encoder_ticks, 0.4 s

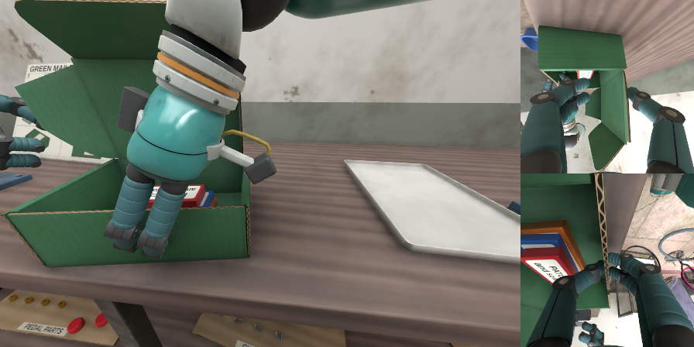R joints 100 34 -84 114 -99 54 99, 339 115 48, -3 44 -90, -100 -6 0, 0, tips 0 -7 144, 12 7 146, -12 7 146. L joints 76 110 -84 119 -14 34 -13, 420 284 128, 35 -75 -56, 93 31 18, 53, tips 0 36 146, 12 -33 147, -12 -33 147. Torso joints 455. Base. Head 0 25. Camera 198 0 182, 91 0 -42, 0 -100 0
3191,2440,1096,3345,927,2659,3175,0,0,-7,144,12,7,146,-12,7,146,2916,3302,1089,3404,1885,2430,1900,53,0,36,146,12,-33,147,-12,-33,147,455,0,0,2048,2048,2333

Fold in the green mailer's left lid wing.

3187,2434,1089,3341,920,2660,3177,0,0,14,131,12,-11,138,-12,-11,138,2916,3297,1132,3528,1775,2323,2053,49,0,33,145,12,-33,147,-12,-33,147,454,0,0,2048,2048,2333
